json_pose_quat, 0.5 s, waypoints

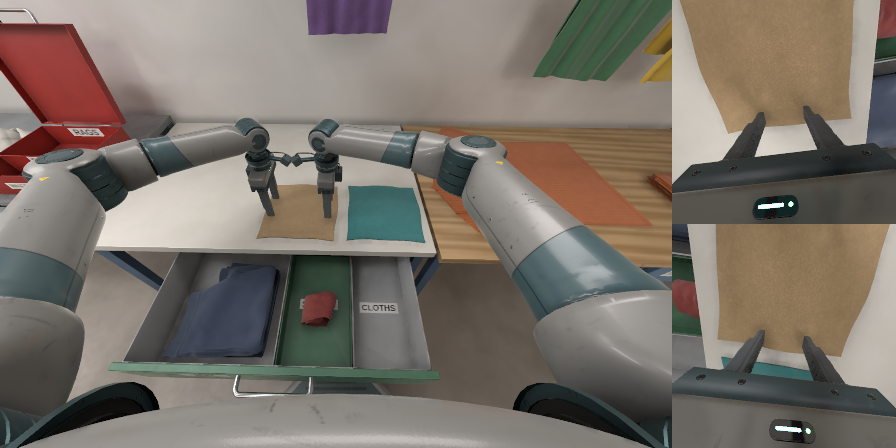R 672 27 209, 0 0 -100, 100 -4 0, 71. L 681 221 208, 0 0 -100, -100 4 0, 71. Base. Head 0 51. Camera 133 2 793, 62 0 -79, 0 -100 0
{"right": {"position": [0.672, 0.027, 0.209], "rotation": [0.000, 0.721, 0.693, -0.003], "gripper": 0.071}, "left": {"position": [0.681, 0.221, 0.208], "rotation": [0.000, -0.693, 0.721, 0.000], "gripper": 0.071}, "base": [0.000, 0.000, 0.000], "head": [0.001, 0.898]}

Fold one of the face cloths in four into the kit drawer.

{"right": {"position": [0.672, 0.027, 0.194]}, "left": {"position": [0.681, 0.220, 0.193], "rotation": [0.002, -0.693, 0.721, -0.001]}}
